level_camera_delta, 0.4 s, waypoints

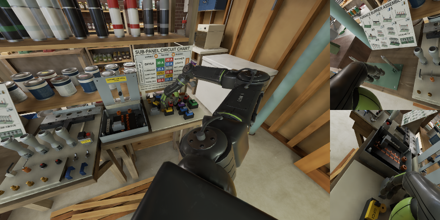R 32 415 556, -2 100 0, -98 -2 -21, 46, tips 15 16 124, 23 77 125, 6 78 125, -10 40 66, -21 39 60. L -551 210 60, 0 100 0, 88 0 -48, 96, tips 15 12 123, 21 -106 124, 4 -106 125, -13 -107 122, -28 -104 102. Base. Head -61 40. Camera 1356, 0 64 77, 100 0 0

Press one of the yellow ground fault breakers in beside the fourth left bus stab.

R497525502500492500501t500500500i500500500m500500500r500500499l500500499 L500500500500500500500 B500500500
